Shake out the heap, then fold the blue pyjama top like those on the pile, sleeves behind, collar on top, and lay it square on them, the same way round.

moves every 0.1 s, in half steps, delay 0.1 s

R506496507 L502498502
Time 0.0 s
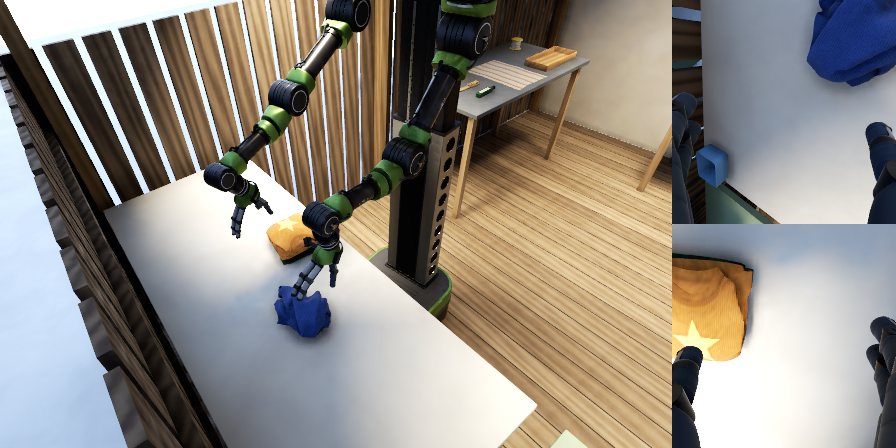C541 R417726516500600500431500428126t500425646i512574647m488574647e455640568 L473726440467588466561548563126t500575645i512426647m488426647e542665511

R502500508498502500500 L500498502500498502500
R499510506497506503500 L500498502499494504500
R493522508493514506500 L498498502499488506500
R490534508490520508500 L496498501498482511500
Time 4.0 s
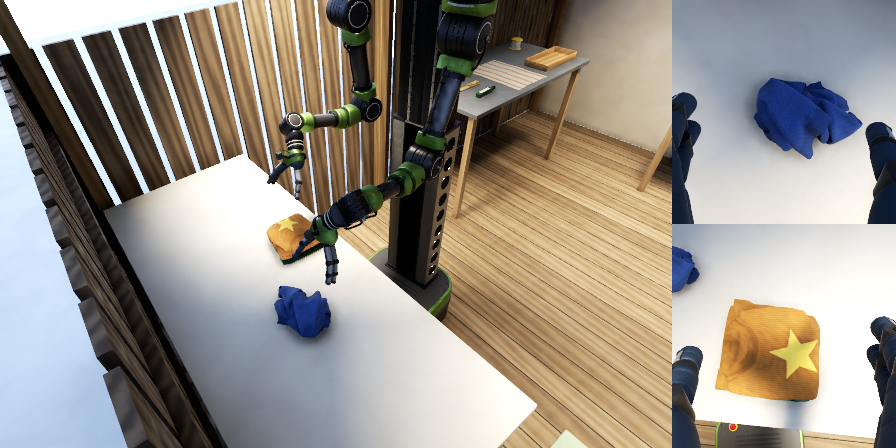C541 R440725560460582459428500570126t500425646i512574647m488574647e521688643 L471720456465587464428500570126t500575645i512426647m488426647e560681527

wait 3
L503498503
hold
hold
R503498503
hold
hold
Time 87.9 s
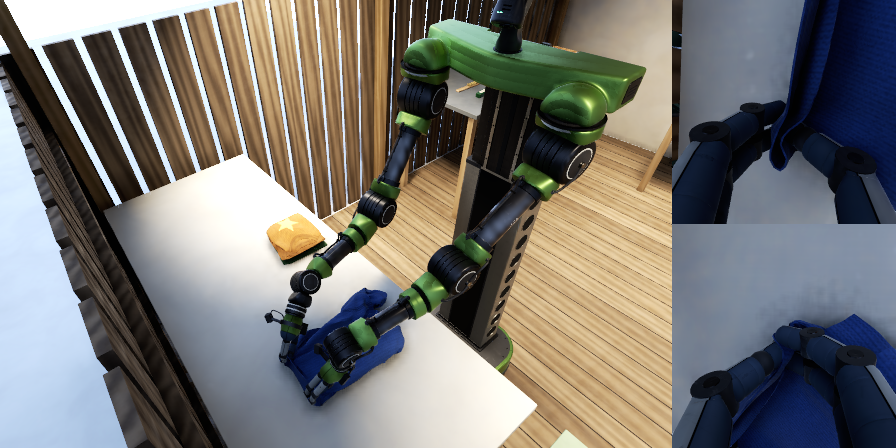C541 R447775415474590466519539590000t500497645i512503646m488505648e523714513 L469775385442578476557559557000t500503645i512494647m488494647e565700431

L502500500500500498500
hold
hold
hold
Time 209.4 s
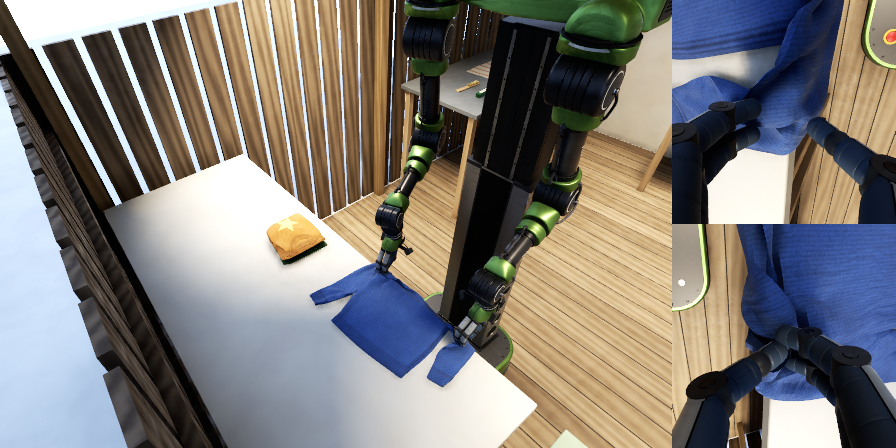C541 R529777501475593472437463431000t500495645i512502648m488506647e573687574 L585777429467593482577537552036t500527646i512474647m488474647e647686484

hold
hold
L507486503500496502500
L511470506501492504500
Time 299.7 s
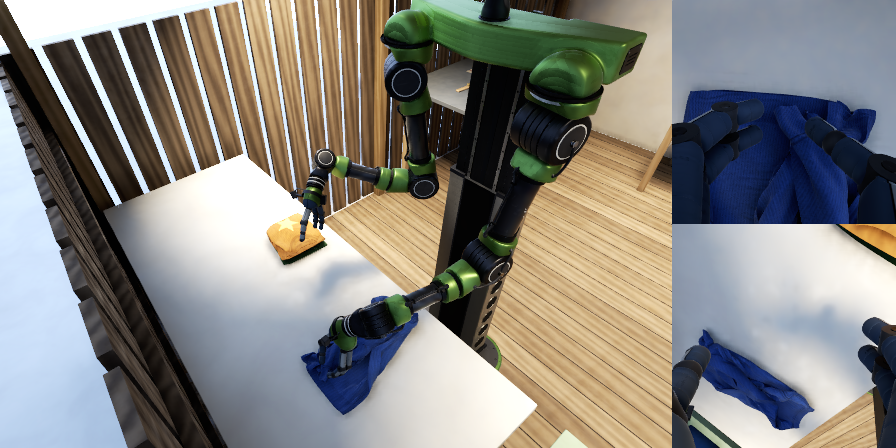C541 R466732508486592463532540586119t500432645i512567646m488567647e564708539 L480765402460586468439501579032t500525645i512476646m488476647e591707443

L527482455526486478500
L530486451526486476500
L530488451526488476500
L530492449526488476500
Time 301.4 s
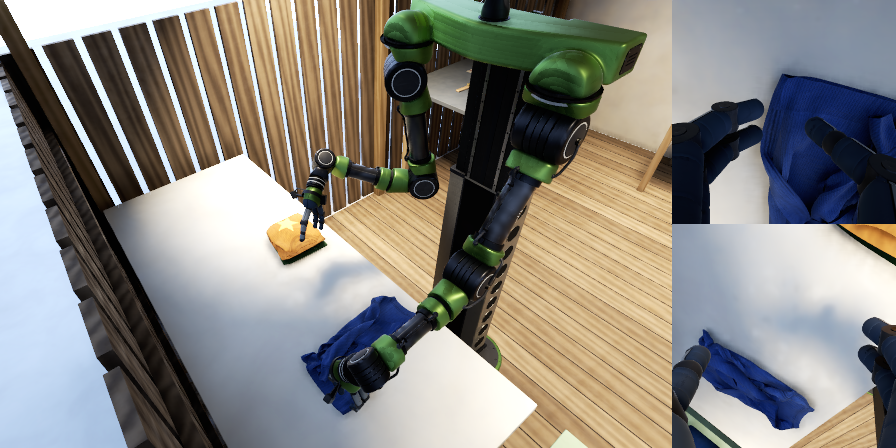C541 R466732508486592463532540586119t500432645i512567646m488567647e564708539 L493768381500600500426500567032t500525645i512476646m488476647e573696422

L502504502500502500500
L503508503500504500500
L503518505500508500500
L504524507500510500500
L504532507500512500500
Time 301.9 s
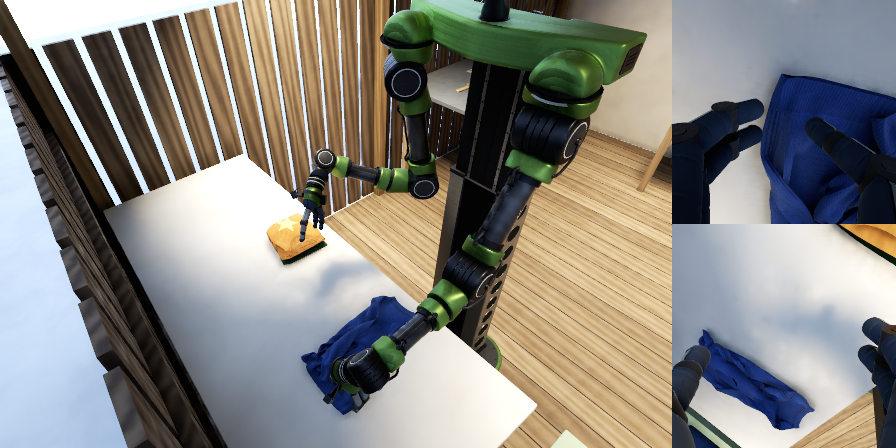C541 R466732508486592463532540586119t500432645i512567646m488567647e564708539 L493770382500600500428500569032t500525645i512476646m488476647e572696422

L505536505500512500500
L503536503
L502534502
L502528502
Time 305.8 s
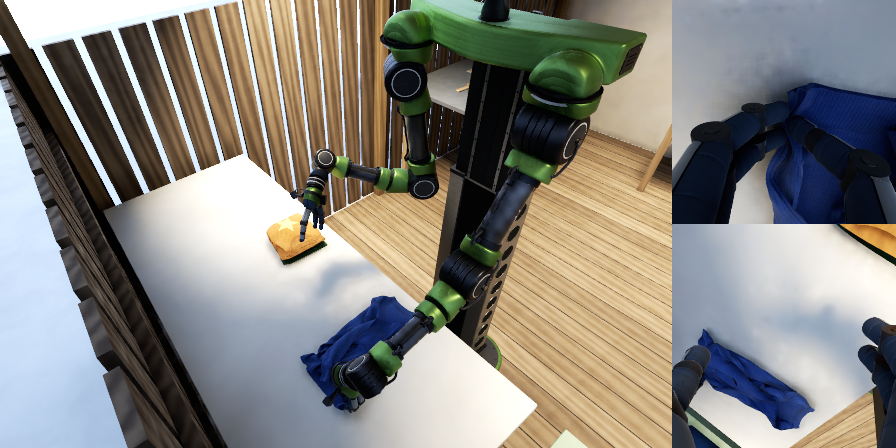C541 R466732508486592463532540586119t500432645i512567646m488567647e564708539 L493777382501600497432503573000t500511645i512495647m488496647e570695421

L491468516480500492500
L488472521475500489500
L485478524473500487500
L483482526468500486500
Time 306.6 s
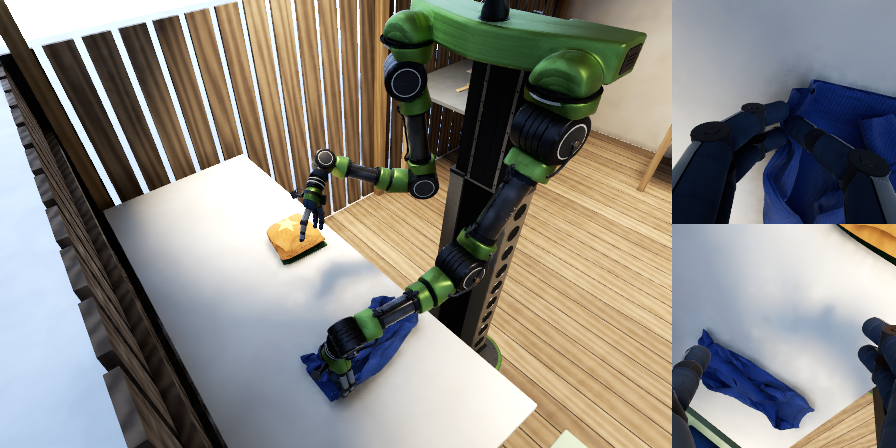C541 R466732508486592463532540586119t500432645i512567646m488567647e564708539 L489771388513595470434530569000t500510645i512495647m488496647e570698431

L480502529468498484500
L482508529468498484500
L482514529468498484500
L483516526470498486500
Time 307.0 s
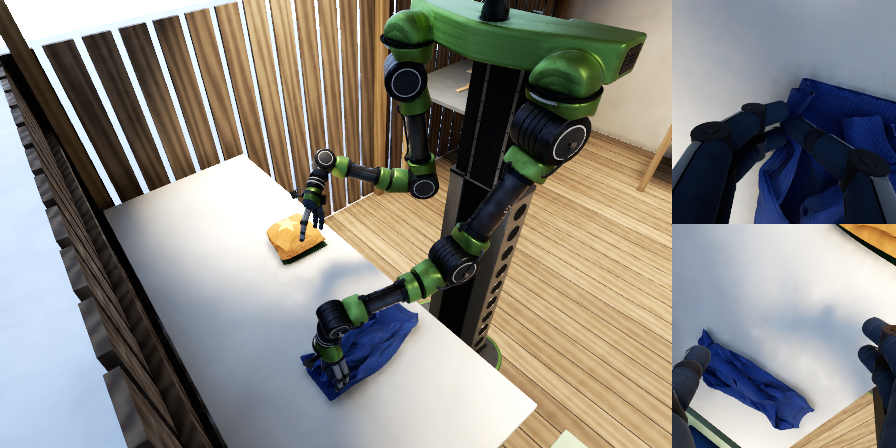C541 R466732508486592463532540586119t500432645i512567646m488567647e564708539 L486771392521587455437547562000t500510645i512495647m488496647e566697435

L485518524473498487500
L488516519477498491500
L491514516482498494500
hold
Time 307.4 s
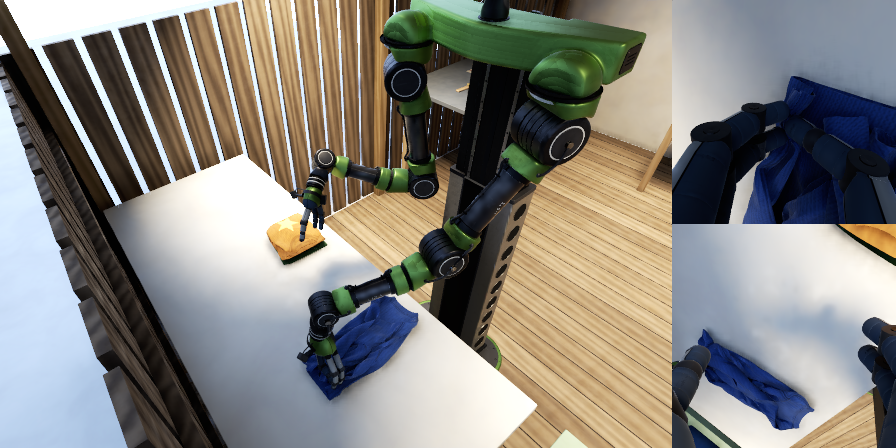C541 R466732508486592463532540586119t500432645i512567646m488567647e564708539 L484774395527578443440560553000t500509645i512495647m488496647e559694439

hold
L500502502498500498500
hold
hold
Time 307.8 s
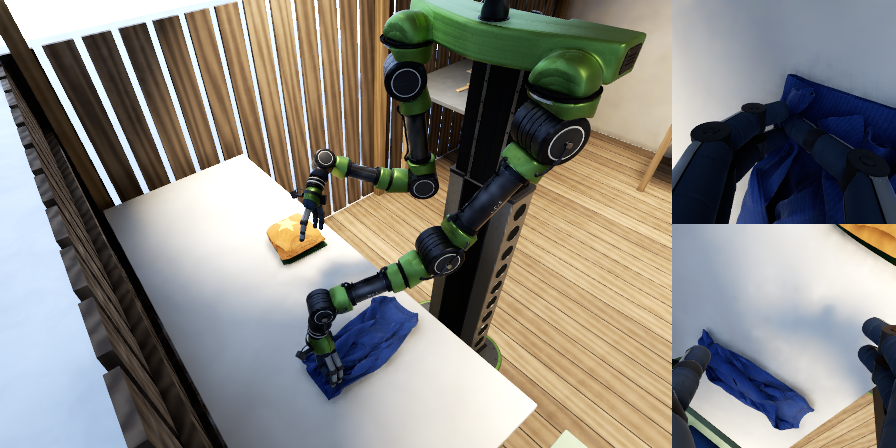C541 R466732508486592463532540586119t500432645i512567646m488567647e564708539 L483775396528575441440562551000t500509645i512495647m488496647e557692440

hold
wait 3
L502498500502500502500t500480489i500516491m500516491
Lt500493495i500503496m500502496
L502496500505500503500t500507500i500490499m500489499
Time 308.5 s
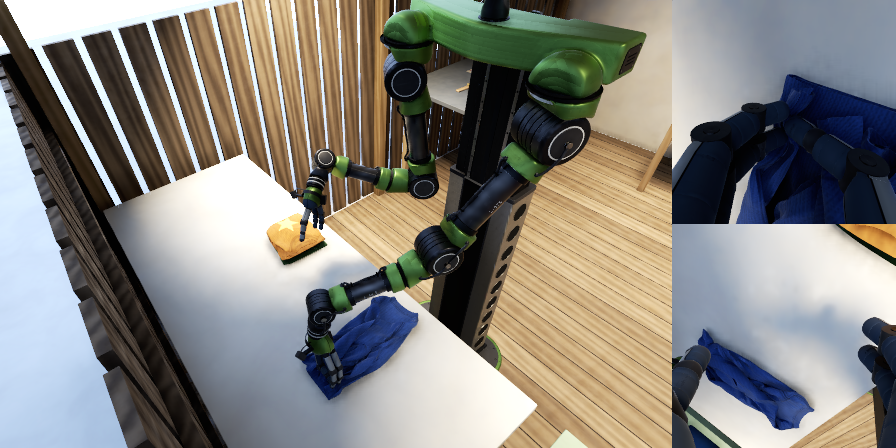C541 R466732508486592463532540586119t500432645i512567646m488567647e564708539 L483775396528575441441562551000t500509645i512495647m488496647e556692439

L504496501505502505500t500511501i500486500m500485500
L504494501508502507500t500513502i500485501m500484501
L504494499508502507500t500507501i500491501m500491501
L502494500508502507500i500497500m500497500
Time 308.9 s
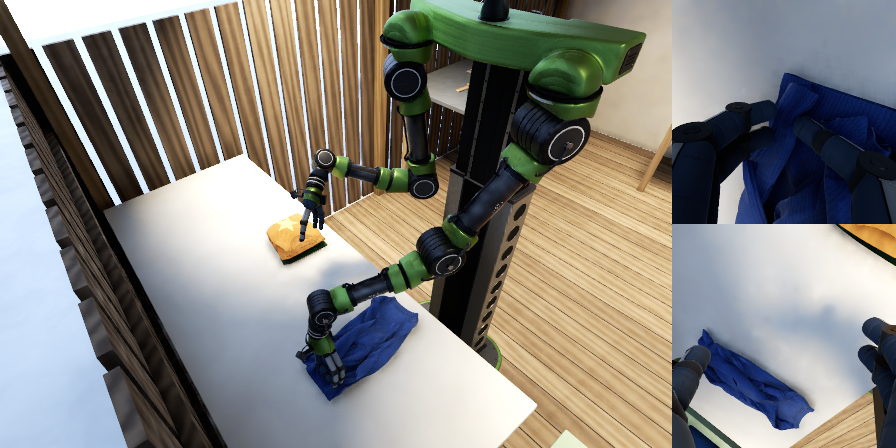C541 R466733508486592463532540586119t500432645i512567646m488567647e564708539 L483774396526577443440560553018t500518645i512483646m488484646e558693439

L502494500508502507500
Li500501500
L502496500505500503500
hold
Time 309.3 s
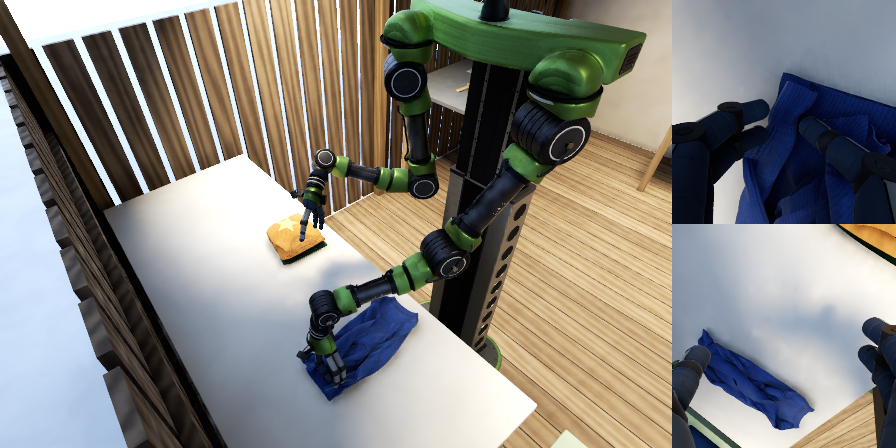C541 R466732508486592463532540586119t500432645i512567646m488567647e564708539 L483774396523581446438556556023t500521645i512480646m488480646e561694439

L502498502502500502500
hold
hold
hold
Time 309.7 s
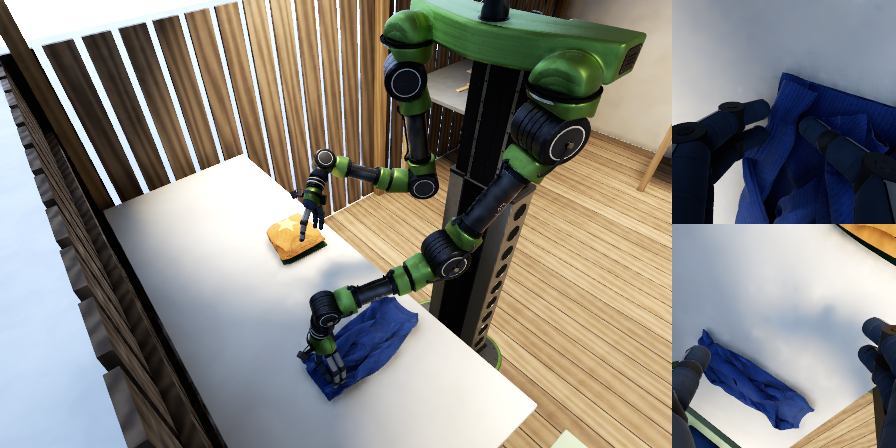C541 R466732508486592463532540586119t500432645i512567646m488567647e564708539 L483774397523582447438554556023t500521645i512481647m488480646e561695439

hold
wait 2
R503500493500496502500t500503500i500497500m500497500 L500484502503500503500t500503500i500497500m500497500
R505500487501492504500t500511500i500489500m500489500 L499466504504502507500t500509500i500490500m500491500
R507502474502488508500t500512500i500488500m500488500 L500442508509504512500t500509500m500491500
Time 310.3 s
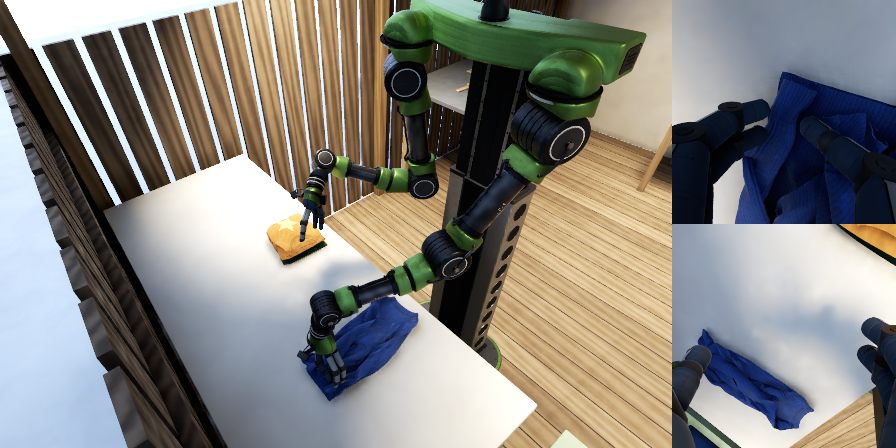C541 R466733508486592463532540586115t500433646i512566647m488565647e564708539 L483773397522582447437553557026t500522645i512480647m488479646e561695439

R511502467503484512500t500511500i500488500m500488500 L501428512510504516500
R515504458503478516500t500511500i500488500m500488500 L509426514511508520500
R519504455504474518500t500512500i500488500m500488500 L516430517509510525500
R520504453503470522500t500512500i500488500m500488500 L527440519510514527500
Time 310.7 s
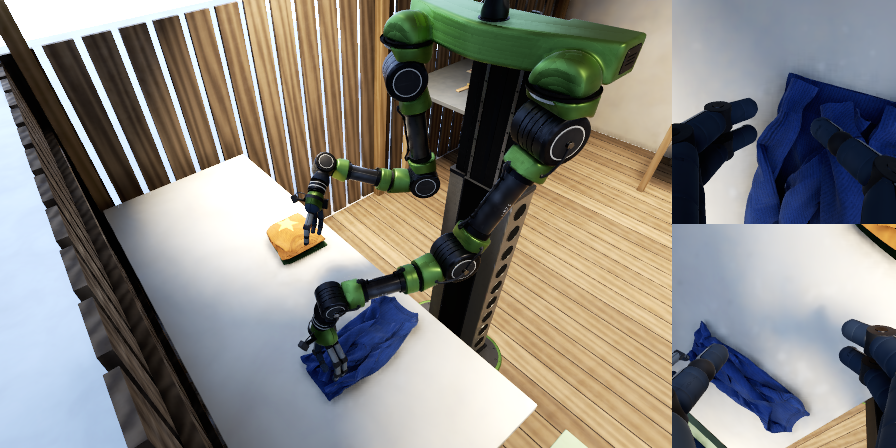C541 R467733503484592463521540589085t500448646i512550647m488550647e564707540 L482763399513586451435545561042t500530645i512471647m488471646e568699440

R520506453503470522500t500511500i500488500m500488500 L534446523508516529500
R522508452501468524500t500512500i500488500m500488500 L543452528508518529500
R523510454501468522500t500512500i500488500m500488500 L550456534508518529500
R525512456501468524500t500503500i500497500m500497500 L559460538508518529500
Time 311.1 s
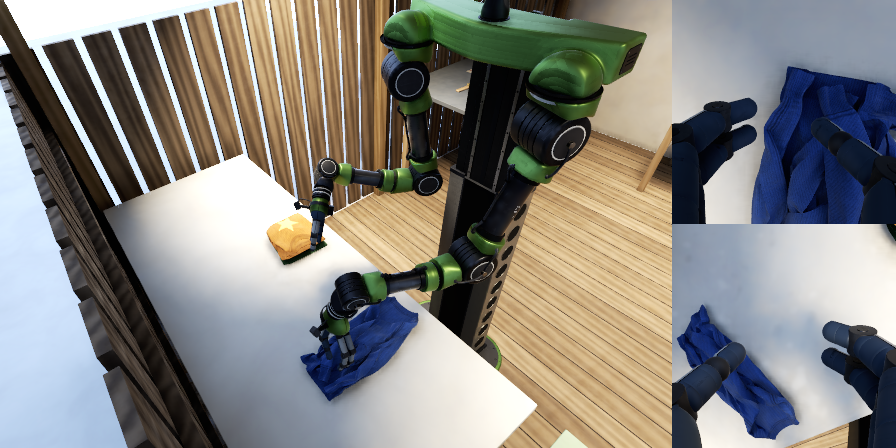C541 R470734495480590461502540592056t500463646i512536647m488535647e566707543 L487755402496589455435531569042t500530645i512471647m488471646e581704443

R528512457501468522500t500511498i500491499m500491499 L568466541508516529500
R528512459501470522500t500502500i500499500m500498500 L572474542506516527500
R527510464502474520500t500511498i500492499m500492499 L574482539505514525500
R522508471501478516500t500499500i500500501m500501500 L566490533504512520500
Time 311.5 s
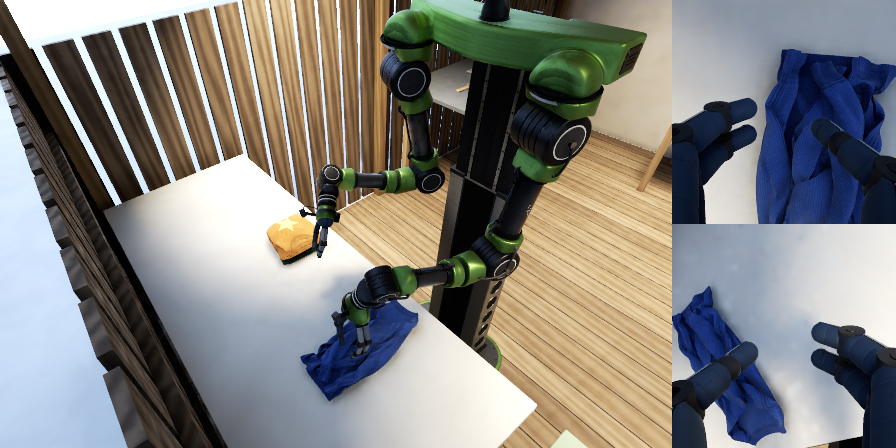C541 R474736488475588458482538591042t500471645i512530646m488529646e568706545 L496750409478589460437519576042t500530645i512471647m488471646e597709448

R518506478501482512500m500501500 L555494527505508515500
R512504487500488508500t500496501i500502500 L534496517504506509500
L518498508
hold
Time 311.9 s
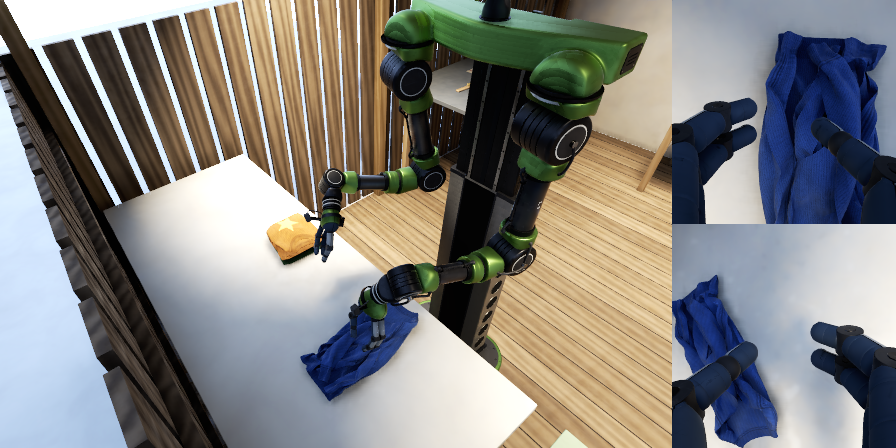C541 R476737485473586457471536589042t500470645i512529647m488529646e568706547 L504749413469588463440512579042t500530645i512471647m488471646e610710452

R502500500
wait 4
L503500503
hold
hold
hold
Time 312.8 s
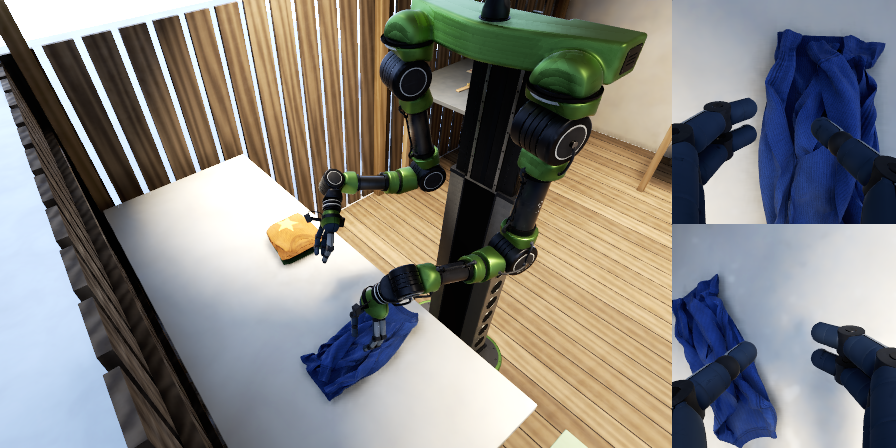C541 R476738484473586456470536589042t500470645i512529646m488529646e569706547 L505749413468588464440511579042t500530645i512471647m488471646e611710453

B499500500
B491503501
B476508501
B461513502
B453515503
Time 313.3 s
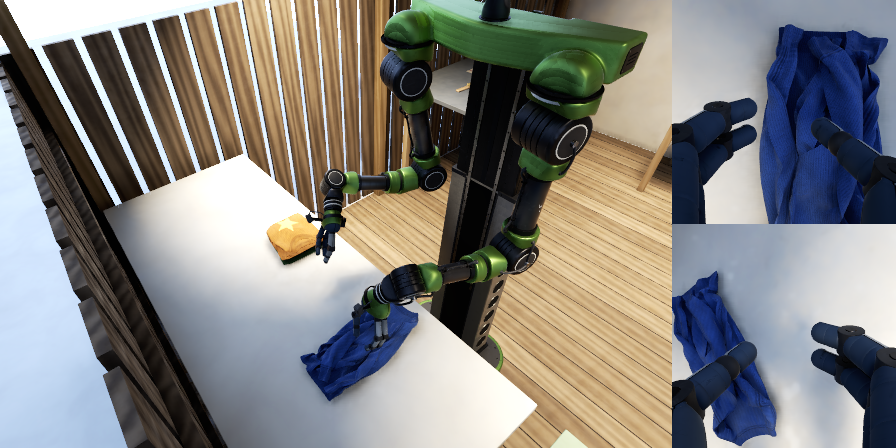C541 R479738485474586456470536589042t500470645i512529646m488529646e572706549 L507750414469588464440512579042t500530645i512471647m488471646e615710454

B454515503
B464512502
B482506501
hold
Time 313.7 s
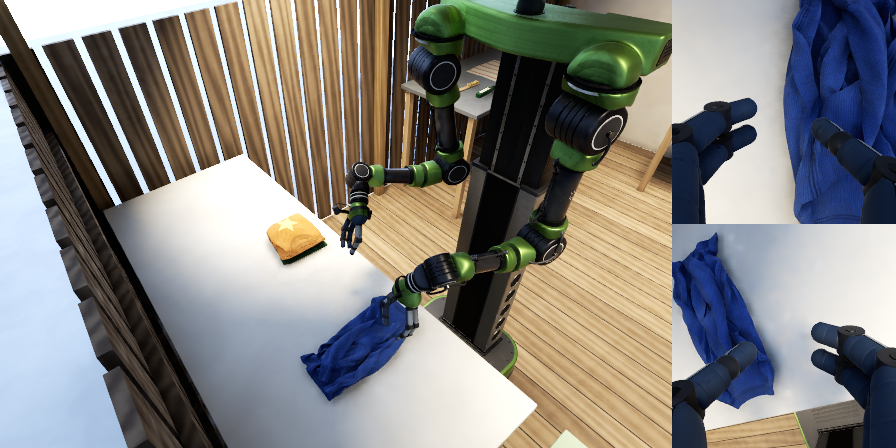C541 R500736492473586456469536588042t500470645i512529646m488529646e590706555 L529748421468587463439511579042t500530645i512471647m488471646e634710461

hold
hold
hold
hold
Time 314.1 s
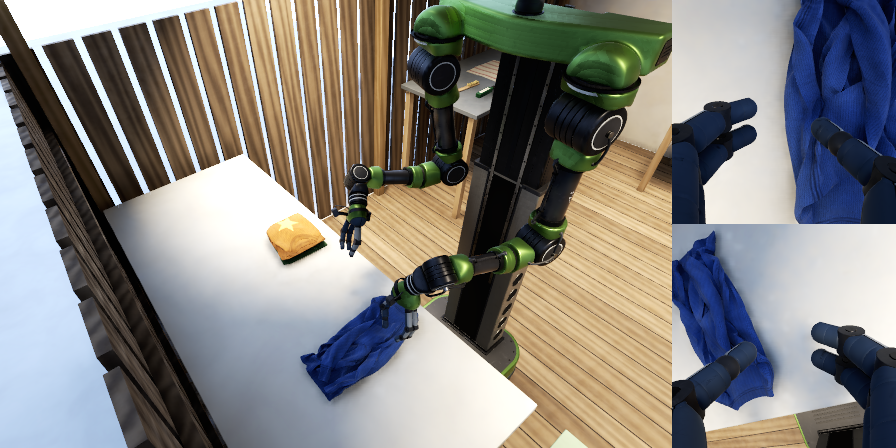C541 R497738490474586456469536588042t500470645i512529646m488529646e590706555 L526750419469588464439511579042t500530645i512471647m488471646e634710461

hold
hold
hold
hold
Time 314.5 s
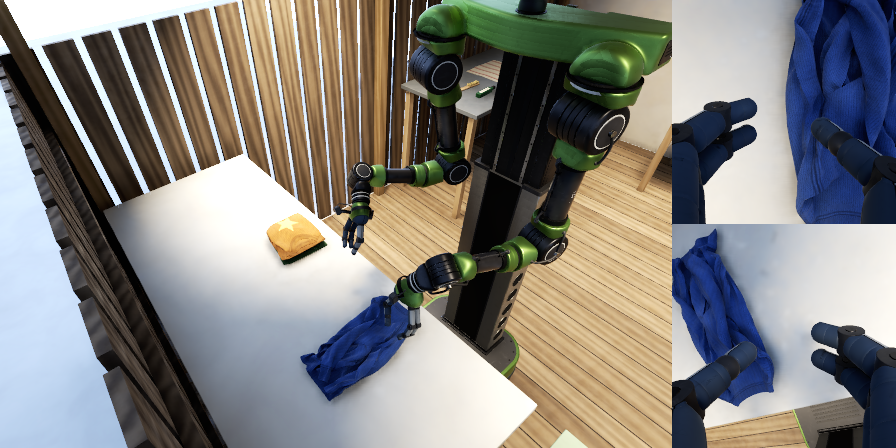C541 R500737492474586456469536588042t500470645i512529646m488529646e591706555 L529748420468587463439511579042t500530645i512471647m488471646e634710461

hold
hold
hold
hold
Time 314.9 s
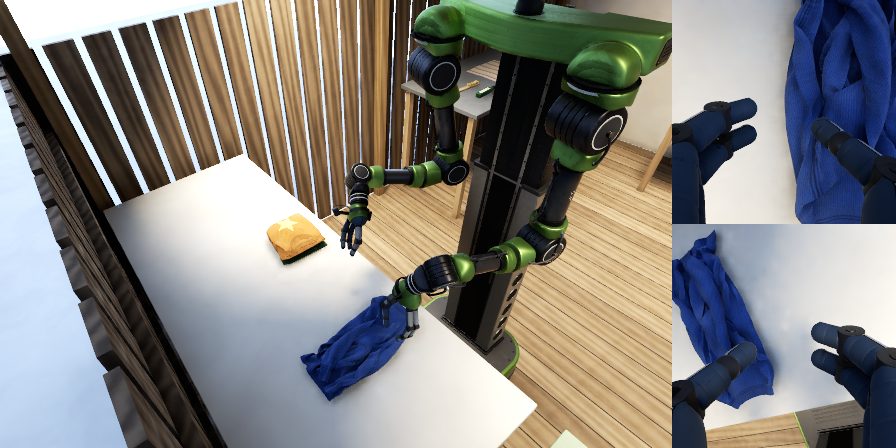C541 R498738491474586456469536588042t500470645i512529646m488529646e590706555 L527749420469588463439511579042t500530645i512471647m488471646e634710461

hold
hold
hold
hold
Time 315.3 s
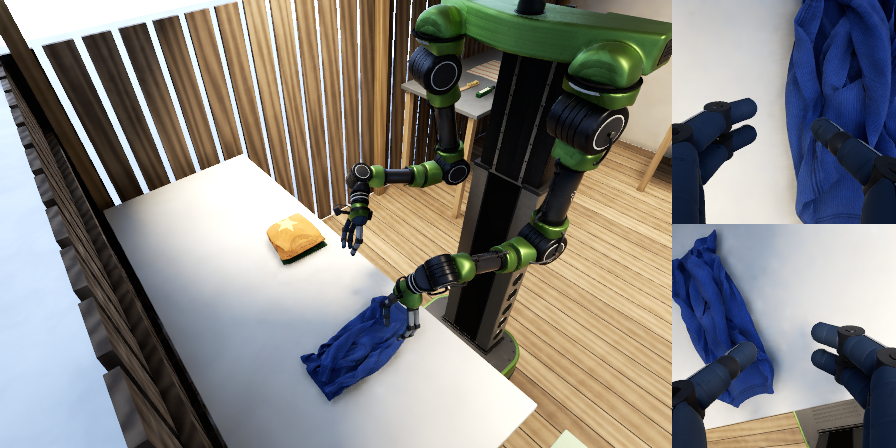C541 R499737491474586456469536588042t500470645i512529646m488529646e590706555 L528749420469588463439511579042t500530645i512471647m488471646e634710461

R507500492501496504500 L507498505498502502500
R515504483502492508500 L512500508499504506500
R524510468503486514500 L519502514498508511500
R532514456502482520500 L527506519497510513500
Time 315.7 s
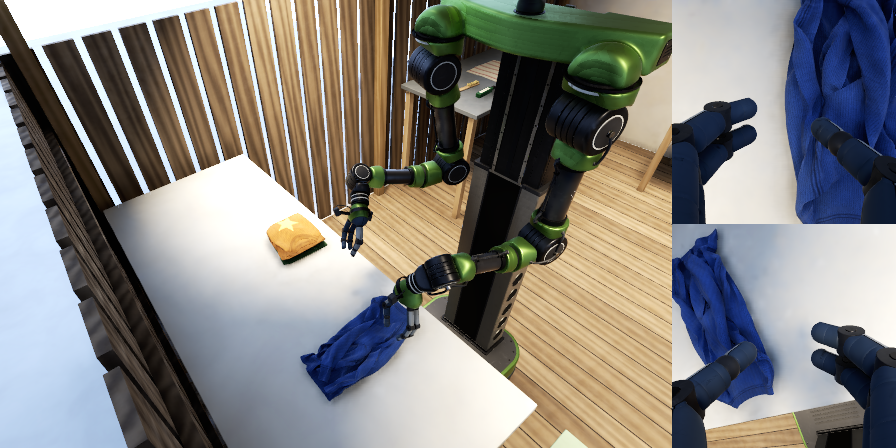C541 R499738490473586456467535588042t500470645i512529646m488529646e591706555 L528749420468587463440511579042t500530645i512471647m488471646e635710461

R538520449503478524500 L532506524496512517500
R544524446504474528500 L537510529494514520500
R548528449504472530500 L542512532494514522500
R549532453504470530500 L544514533494516522500
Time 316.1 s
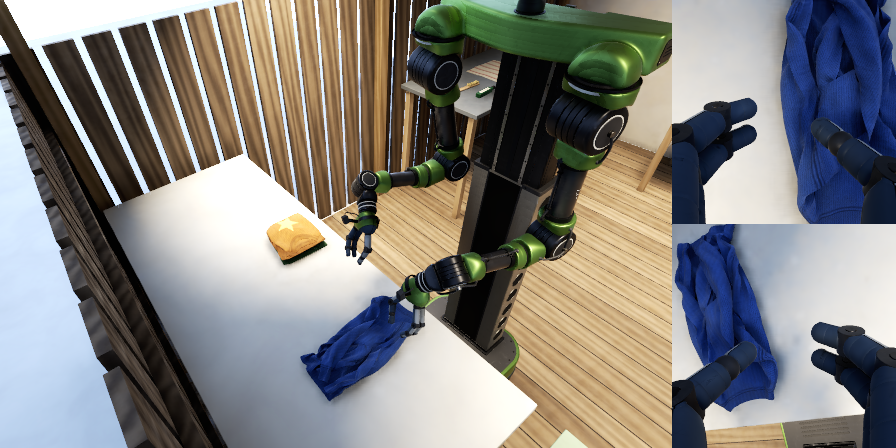C541 R504741483468583455455529584042t500470645i512529646m488529646e591705560 L532750424459584464444508582042t500530645i512471647m488471646e643709465

R548536459503472532500 L547518537494516522500
R547540463499474533500 L547520539493516524500
R549544471495476534500 L548524541493516524500
R553548480491476533500 L548526543491514526500
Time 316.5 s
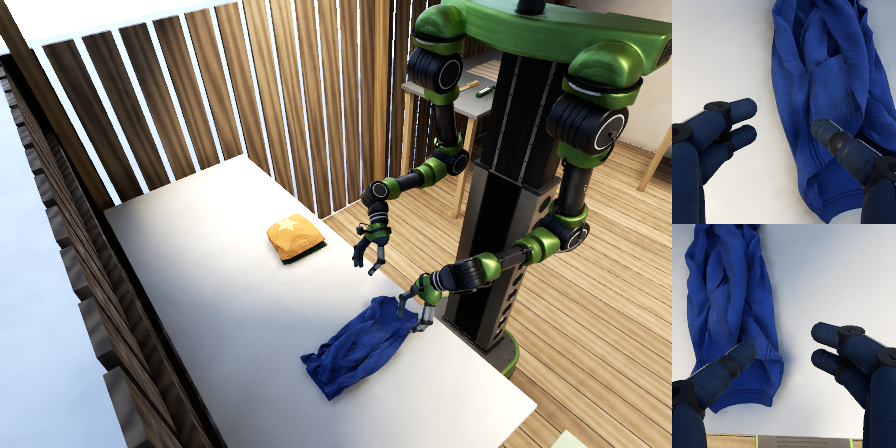C541 R510745476463579452440519578042t500470645i512529646m488529646e592704567 L538752428448578465450505586042t500530645i512471647m488471646e654707471

R559552491489478533500 L551532546491514526500
R562556501487478534500 L553536548491514526500
R563558507487480534500 L553538546491514526500
R558554512488482531500 L550536542493512524500
